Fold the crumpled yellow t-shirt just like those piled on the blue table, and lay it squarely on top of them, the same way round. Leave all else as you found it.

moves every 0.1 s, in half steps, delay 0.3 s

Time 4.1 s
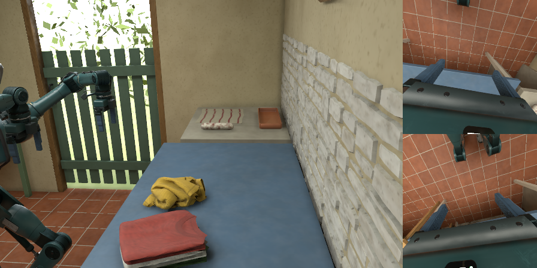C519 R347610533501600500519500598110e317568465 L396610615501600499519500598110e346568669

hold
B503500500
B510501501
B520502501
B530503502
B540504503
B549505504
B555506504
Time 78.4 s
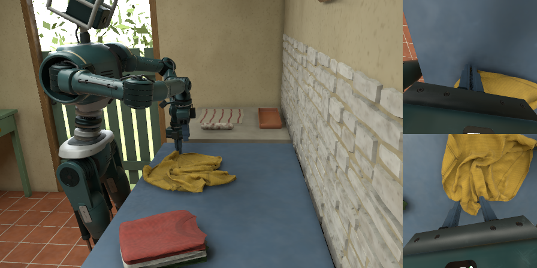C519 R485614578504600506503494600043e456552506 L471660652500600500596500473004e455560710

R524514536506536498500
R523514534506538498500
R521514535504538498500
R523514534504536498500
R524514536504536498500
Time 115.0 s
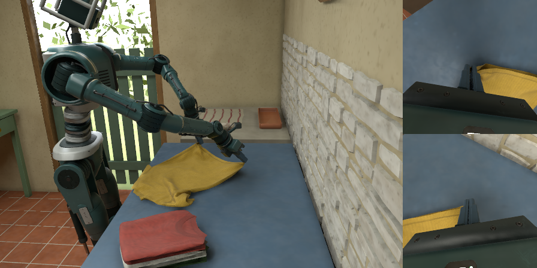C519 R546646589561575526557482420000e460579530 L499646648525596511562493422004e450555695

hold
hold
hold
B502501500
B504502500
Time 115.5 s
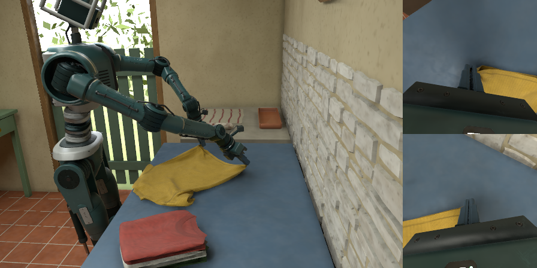C519 R549650591561574527557482419000e460580535 L502650650524596510562493422004e450556694

B506503500
B508504500
B509504500
B509504500
B508504500
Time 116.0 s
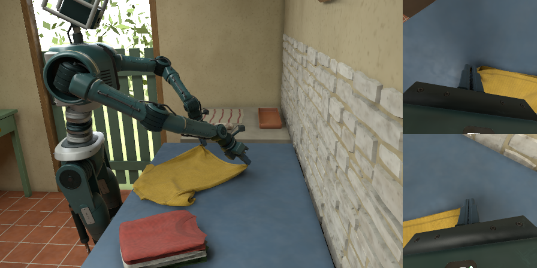C519 R551650592561574527557482419000e461580536 L504650651524596510562493422004e451556695

B508504500
R500500500 B507504500
B505503500
B503501500
hold
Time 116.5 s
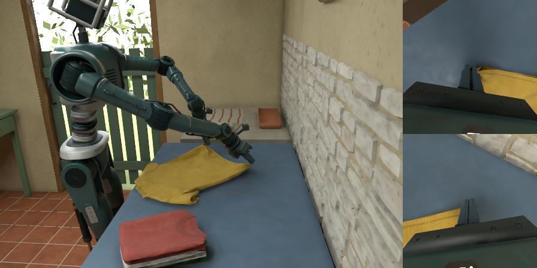C519 R555650595561574527557482419000e465580538 L508650654524596510562493422004e455556697

hold
hold
hold
hold
hold
hold
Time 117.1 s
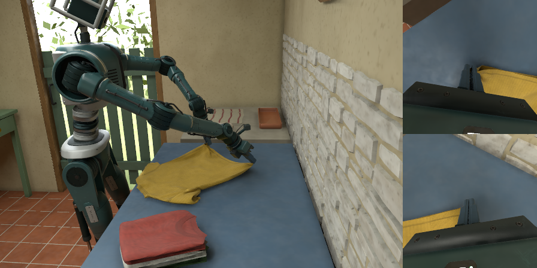C519 R556650595561574527557482419000e467580539 L509650654524596510562493422004e457556698

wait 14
R500498500e501504493 L500498500e499504503
Re504510488 Le498506505
Re505512485 Le499508507
Re505514485 Le499510507
Re506516482 Le497512508
Re506520482 Le498516510
Re506520482 Le496516510
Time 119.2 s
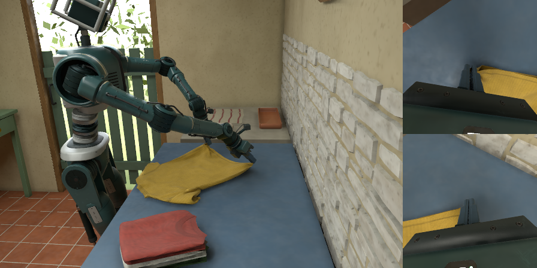C519 R557649595561574527557482419000e467581537 L509650654524596510562493422004e457558699

Re506520482 Le495518509
Re506522484 Le497518508
Re506522484 L501498502e495518509
Re505524485 Le495520509
Re505522487 L502500499e496520506
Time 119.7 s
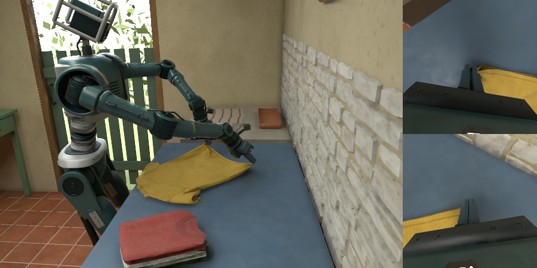C519 R556650595561574527557482419000e469586533 L509650654524596510562493422004e456562701

Re504522490 Le496520506
Re505520491 Le496518506
Re505520491 L501500502e496518506
Re505522491 Le496520506
Re503522492 Le495520504
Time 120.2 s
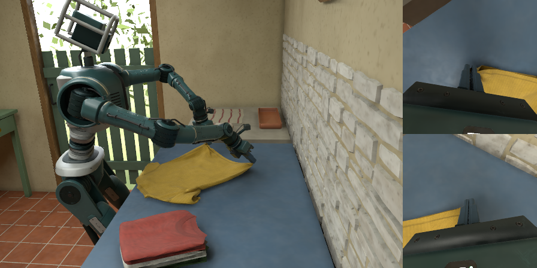C519 R556650595561574527557482419000e470593529 L509649654524596510562493422004e455567703

R502500499e504516494 Le497516503
Re503512497 Le497512503
R501502502 L500502500
Re500504500 Le500504500
R500502500
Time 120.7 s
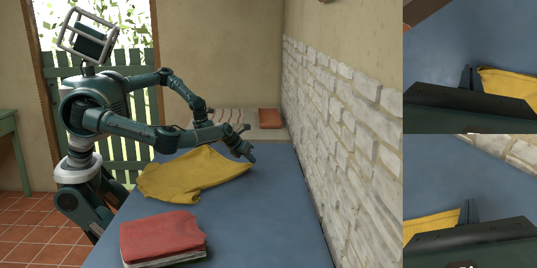C519 R556650595561574527557482419000e471598527 L509649654524596510562493422004e453572705

hold
hold
hold
hold
R513506505 L513504505
R524508510501500497500 L524508510
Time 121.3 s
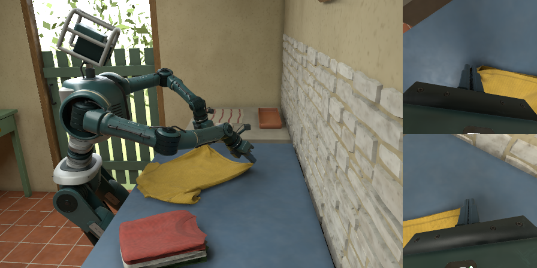C519 R556650595561574527557482419000e471599526 L509650654524597510562493422004e453573705

R530510514500500496500 L529512512
R529510512500500496500 L529510512
R529508512 L529510512
R529508512500500496500 L529510512
R529508512 L529510512
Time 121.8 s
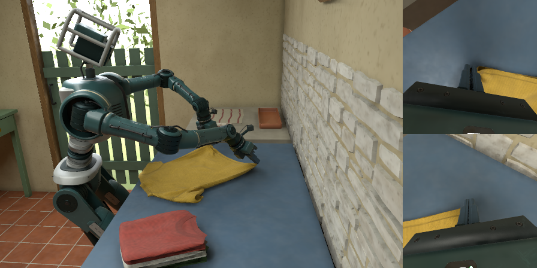C519 R561651597563573527556481419000e472599531 L514651656524597510562493422004e454574704

R529510512500502496500 L529510512
R531508511 L529510512
R531510511501500497500 L529508512
R531508513500500496500 L529508512
R527508513 L526510511
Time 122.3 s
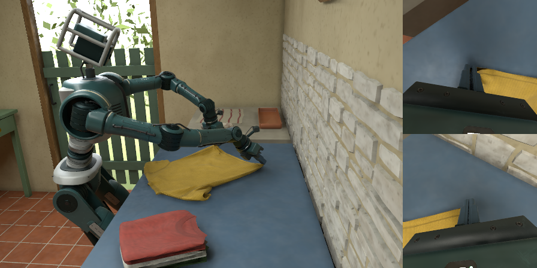C519 R569654600565571527555480419000e473601542 L521654659524597510562493422004e456577702

R516506506 L516506506
hold
hold
R500500500
R500500500500500500512 L501500502500500500509
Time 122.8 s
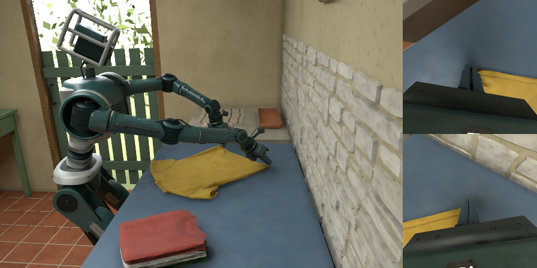C519 R575656603566570527555479419000e471600558 L527656662524597510562493422004e458579699

L501504502
R500500500500500500521 L500508500500500500521
L500512500
R500500500500500500507 L500512500500500500506
L500510500
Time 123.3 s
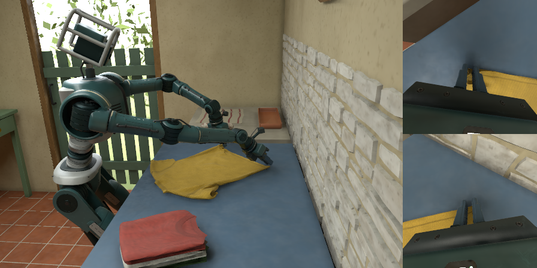C519 R575655603567570527555479419016e471600558 L528656662524597510562493422017e457579699

L500504500500500500503
hold
R500500500500500500505 L500498500500500500503
R500486500 L501484502
R497464499500500500504 L504458505500500500503
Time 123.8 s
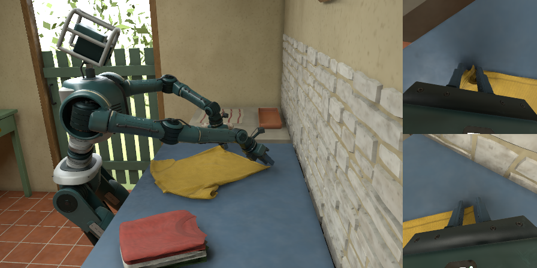C519 R575655603567570527555479419028e471600558 L528658662524597510562493422030e458580699

R495448498 L505440507
R491446495500500500503 L505436507500500500504e494466507
R492446497 L507438506e493462505
R492446497 L507440506
R495460498 L504454505
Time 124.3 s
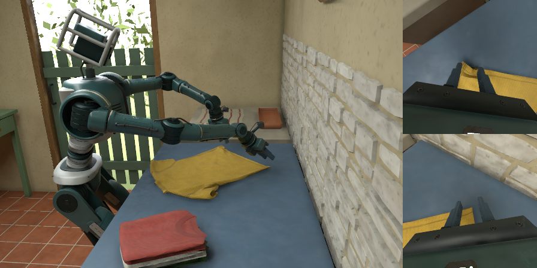C519 R574648602567570527555479419040e473598552 L528649663524596510562493422040e457577700

R497482499 L502478504
hold
R501500502
hold
hold
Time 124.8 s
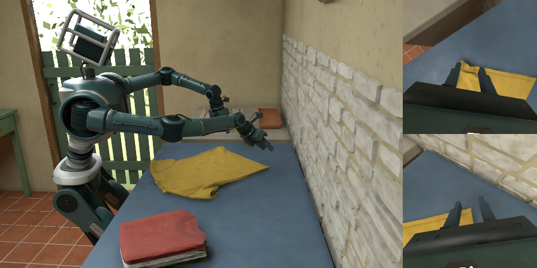C519 R573638602567570527555479419040e475593544 L529638664524597510562493422040e456571701

hold
hold
L499502498
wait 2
R495496498 L501496497
R474476485494498507500 L505478487
R451454471488496514500 L508458473497500499500
R437442464488496518500 L509448466
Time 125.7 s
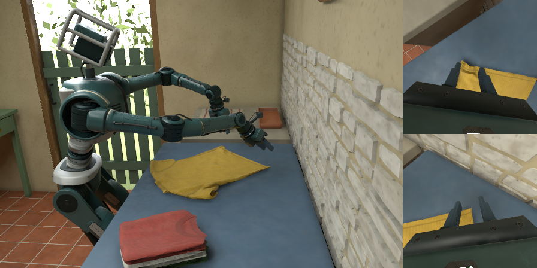C519 R573638602567570527555479419040e475593544 L529638664524597510562493422040e456571701

R434442462488496518500 L511448465497500499500
R436442462486494519500 L512450467
R434442462486494519500 L511450465
R434442462487494521500 L511448465497500499500e510474472
R434442462487496521500 L511448465e509472470
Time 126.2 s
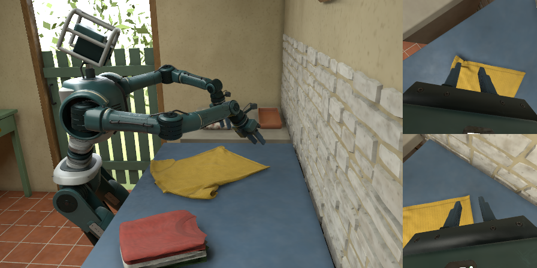C519 R561627595558578523559479422040e474586531 L531628657525597508562491422040e458567697

R435440464486496519500 L512450467497500499500
R435440464486494519500 L512450467
R434440462486494519500 L512448467498500501500
R434440462486494519500 L511448465498500501500
R434440462486494519500 L511450465497500499500
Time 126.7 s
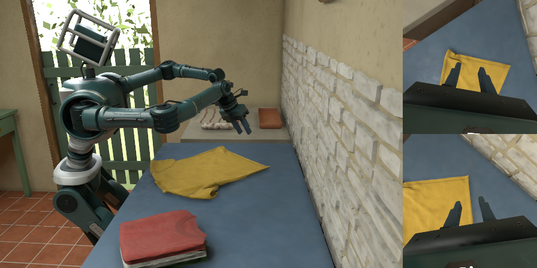C519 R544612585543589515566480428040e472576520 L534615648525596507562489422040e460561690

R440444465486496519500 L510454468497502499500
R462464477492498512500 L507470480
R485486491
R497498499499500503500
hold
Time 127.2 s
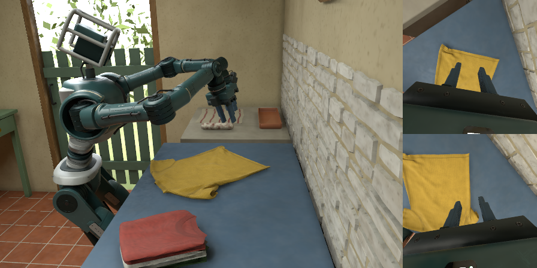C519 R527597576528596505572482433040e469566514 L537601639525597505561488422040e463557680

R500500500
R500504496500502500500 L500504500
R497526477503510501500 L503516492
R491548458504520500500 L506528482502500499500
R490558446507526501500 L508534477
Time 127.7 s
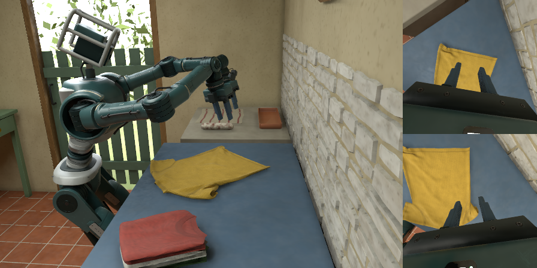C519 R525595575526597504573483434040e469565514 L537600638526597504561487422040e463556679

R489558444507528501500 L509536479503500501497e508510477
R488560446505528502500 L507536480503500501500
R488560446504526500500 L507534480
R488558446506526500500 L508536477502500499500
R490558446506526500500 L509536479503500501500
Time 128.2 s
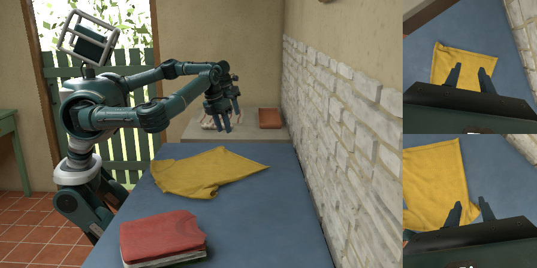C519 R523606564526597504560487421040e465572504 L539607634525597505561489422040e465559676

R490558446505526502500e469518461 L508534477
R490558446505526502500 L507534480503502501500
R488558446507526501500 L507534480
R487556449504526500500 L507534482
R493534468503516501500 L506520489
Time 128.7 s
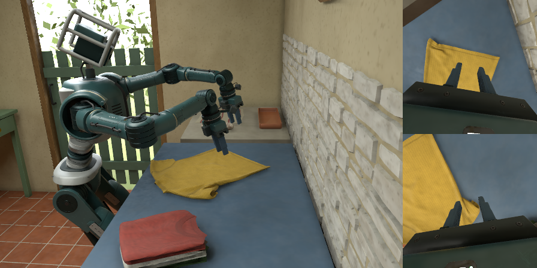C519 R520622550526597502540492409040e456579492 L541616628525597507561491421037e467564669

L500508496
hold
hold
hold
hold
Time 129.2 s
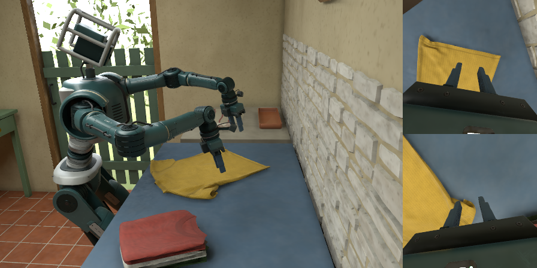C519 R518632540526597502524496403040e450583486 L542622625525597508560491421037e468567664

R498512501500488504497
R494522502500476511500
R493528503501470513497
R493528503501468513497
R493528503501468513500
R493526503501470513500
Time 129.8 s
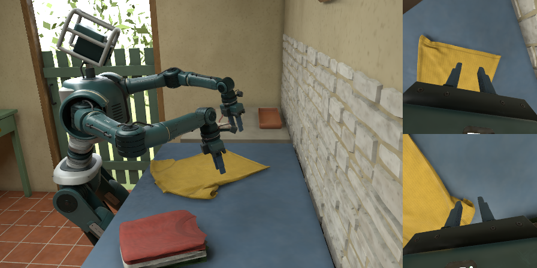C519 R518634540523597503529496404037e451583487 L542622625525597508560491421037e468567665

R494526502501470513500
R492528501501468513496
R492528501501468513500
R492526501499470513500
R494526500499470513500
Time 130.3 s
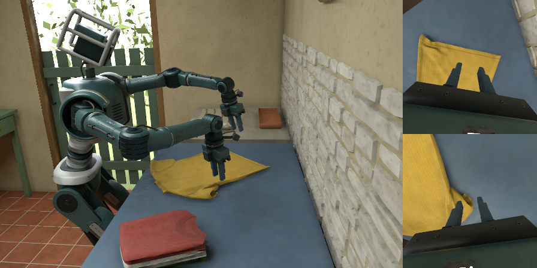C519 R516642541508599509558502418034e453586489 L542622625525597508560491421037e468567665

R493526503501470513496
R492526501501470513500
R494524500501472513500
R496514500501482508500
hold
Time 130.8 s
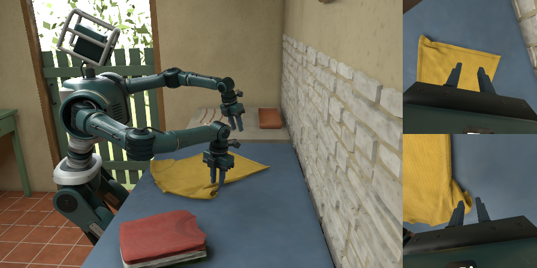C519 R514648541495599509576510436026e456589493 L542622625525597508560491421037e468567665

R500500500
hold
R500502500
R500512500
R497522499
R498528501
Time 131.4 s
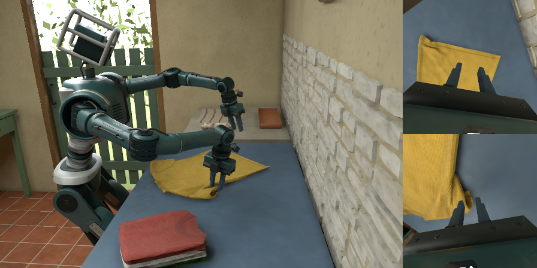C519 R513652542486599509585516449026e458590495 L542622625525597508560491421037e468567665

R498528501
R498528501
R498526501
R500516500
hold
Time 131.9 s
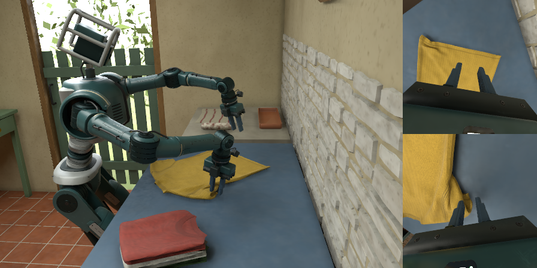C519 R513658542486599509585516449026e458593496 L542622625525597508560491421037e468567665

R500504500
hold
R498504501498500501492
R496504502
R492502506500500500487
R490500506
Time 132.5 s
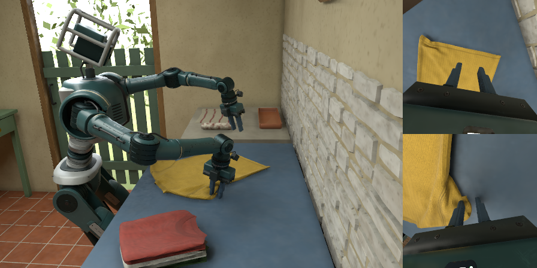C519 R512661542487599509584516449026e458594496 L542622625525597508560491421037e468567665

R492500506500500500495
R492500506500498500495
R491500504
hold
hold
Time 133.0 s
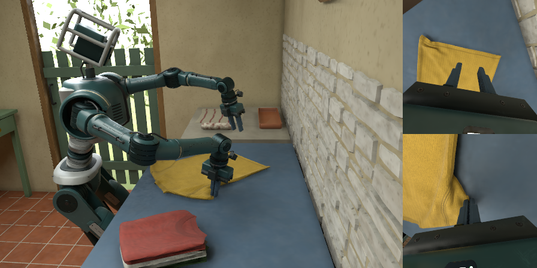C519 R511661543487599508584515449002e457594496 L542622625525597508560491421037e468567665

hold
R504490494497510497500
R507480486492520492500
R508474484491524489500
R508474484491524489500
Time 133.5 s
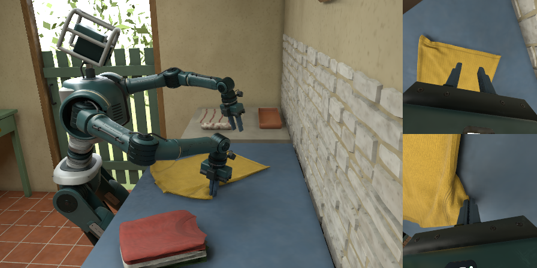C519 R510660543487599508585515449002e457594495 L542622625525597508560491421037e468567665

R508474484491524489500
R508476484491524489500
R509486481495526493500e494484490
R511496474499528498500
R512502471500530500500
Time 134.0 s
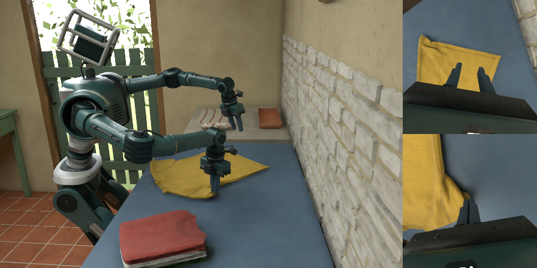C519 R512655539497600502574504432002e455590492 L542622625525597508560491421037e468567665

R511504474500528500500
R511504474498530501500
R510504472498530501500
R510504472499528498500
R511502474499526498500
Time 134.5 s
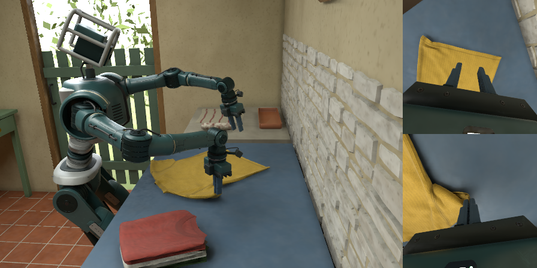C519 R515653532500600500552500415002e453589490 L542622625525597508560491421037e468567665

R506500484500518500500
hold
R500500500
hold
R500498500
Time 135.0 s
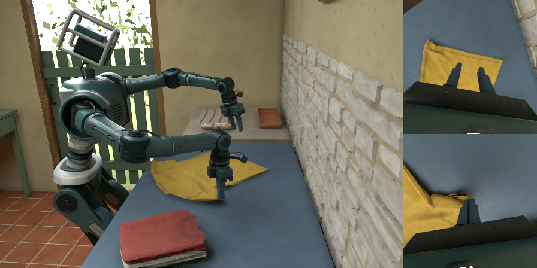C519 R517654527500600500532500405002e452589489 L542622625525597508560491421037e468567665

R496484506502496495500
R489468511502494490500
R486460514504492488500
R486462514504492488500
R486462514504492488500
R486462514504492490500
R485464517
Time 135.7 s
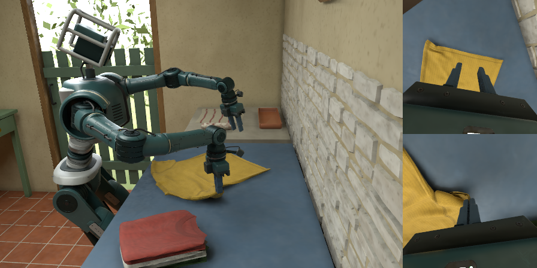C519 R515648529506600502536500407002e449587486 L542622625525597508560491421037e468567665

R484468520
R483468522500500500500
R483468522
R483468520
R483472520
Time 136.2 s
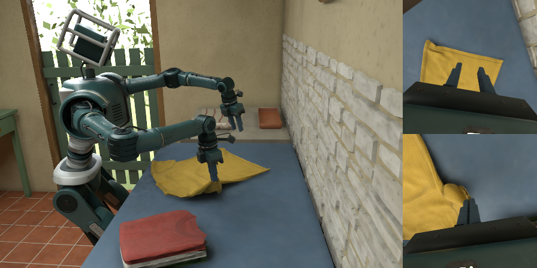C519 R511639533513599505541499409002e446584483 L542622625525597508560491421037e468567665

R490482513
hold
hold
hold
L501500502
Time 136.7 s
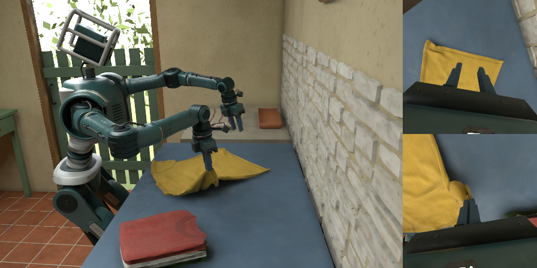C519 R507631538513599504541499409002e446582483 L542622625525597508560491421037e468567665

R502500504 L502500504 B500500499
R502500506 L500500506500498500500 B500500498
R504500509500498500500 L498500512 B500499496
R505500511 L497500514502498499500 B500499494
R506500515500496500500 L497500519502496499500 B500499492
R508500518500496500500 L497500523500496500500 B500499491
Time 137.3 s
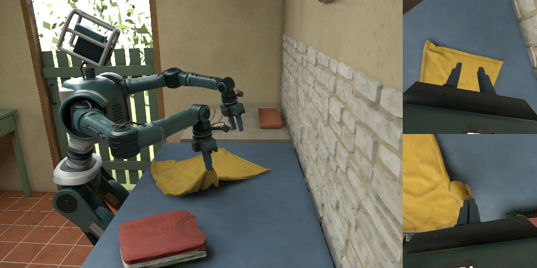C519 R507631538513599505541499409002e446582483 L542622625525597508560491421037e468567665

R509500522500496500500 L497500529500496500500 B499498490
R513500525500496500500 L497500529500496500500 B499498488
R512500528500494500500 L494498533500494500500e495492528 B499498486
R512500530500494500500 L494500537500494500500e495486528 B500498485
R514500533499494498500 L495500541500494500500e493490531 B500498484
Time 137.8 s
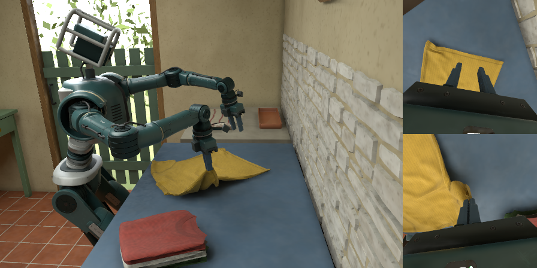C519 R507631538513599505541499409002e446582483 L542623625525596509561491421037e469567667

R517500534499492498500 L494500544500492500500 B500498482
R515500537500492500500 L493500546500492500500 B499497481
R517500541500492500500 L492500549501492502500 B499497480
R518500542502492499500e529492529 L493498551501492502500 B499497480
R519500544500492500500e527494528 L493498555500492500500 B499497479
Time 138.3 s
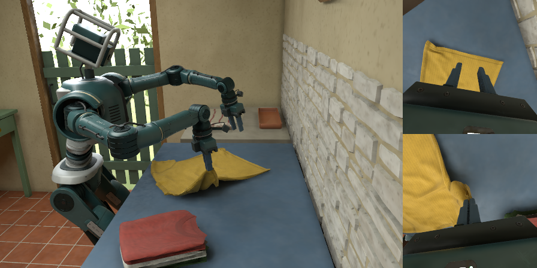C519 R507631538513599504541498409002e445583484 L542622625525596509561491421037e472565669

R519498546500492500500 L492500558500492500500 B499497478
R519500546500490500500 L492500558500490500500 B500497476
R520502548500490500500 L492502558500490500500 B500497476
R521502550500490500500 L492500560500490500500 B499496476
R521500550502490499500 L491500562500490500500e484490544 B499496475
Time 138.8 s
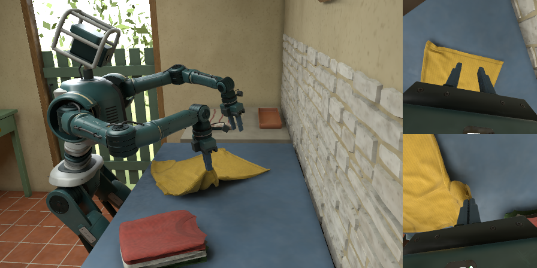C519 R507631538513599504540499409002e444582485 L542622625525597509560492421037e474564672

R521498550502490499500 L490498563500490500500e483494546 B499496475
R523500551500490500500 L491500562500490500500e483498546 B499497475
R522500552499490498500 L491502562501490502500e482500545 B499497475
R522500552499490498500 L491498562500490500500e483498542 B499497475
R521500550500492500500 L491498560500490500500 B499496475
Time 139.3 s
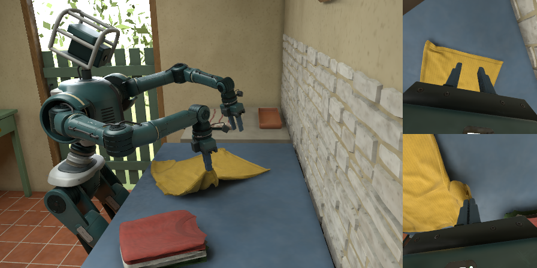C519 R507631538513599505541499409002e442582487 L542622625525596508560491421037e476563674

R521500550500492500500 L491500560500490500500 B499496475
R520498548500490500500 L492500560500490500500 B499496476
R520500548500490500500 L492500560500492500500 B499497476
R519500546500490500500 L492500558500492500500 B500497477
R519500544500492500500 L493500555502492499500 B500497478
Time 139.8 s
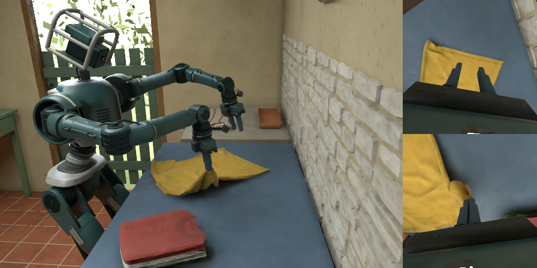C519 R507631538513599504540499408002e439582490 L542622624525597508560491421037e478564675

R520500542500492500500 L494500552503492501500 B499497479
R519500540499492498500 L493500551501492502500e480498535 B499497479
R517498541499492498500 L492498549500492500500e483500531 B499497480
R515500537500494500500 L495500545500492500500e481500532 B500497482
R515500535502494499500 L495500541500492500500 B500498483
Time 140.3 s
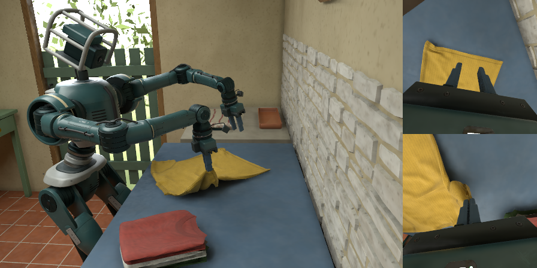C519 R507631538513599504540499408002e437582494 L542622624525596509560491420037e480565676

R513500531502494499500 L495500539500494500500 B499498484
R512500530500494500500 L494500537500494500500 B499498485
R511500526500494500500 L495500535500494500500 B499498487
R512500523500494500500 L497500529 B500498488
R510500520500496500500 L497500525500496500500 B500498489
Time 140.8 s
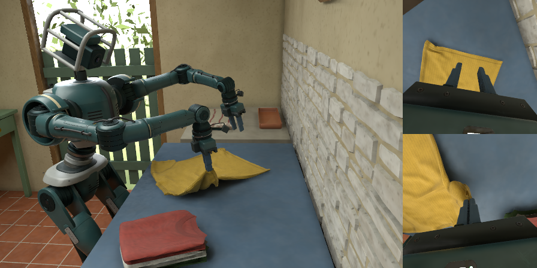C519 R507631537513599505540499408002e434582498 L542622624525597508560492420037e480565676

R508498518 L498500520500496500500 B500499491
R505500513500498500500 L499500518 B500499493
R505500511 L497500514500498500500 B500499495
R503500507500498500500 L499500509 B500499496
R502500504 L500500504
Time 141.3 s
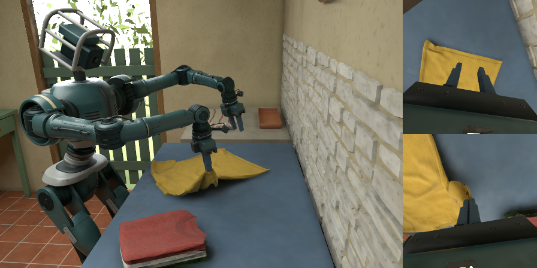C519 R507631537513599505540499408002e432581500 L542622623525596508560491420037e480567676

hold
R501500502
hold
hold
hold
